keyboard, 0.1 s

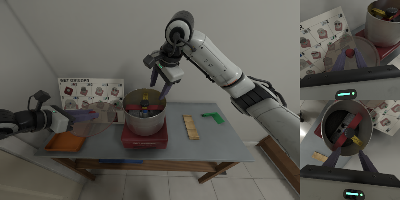R 33 276 378, -16 94 31, -49 -34 80, 70. L -275 369 318, 38 63 68, 87 1 -49, 33. Base. Camera 580, 0 66 75, 100 0 0

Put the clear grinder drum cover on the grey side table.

R> a9 f1 s4 k3 e2 l1 L> d1 f22 s5 e1 x13
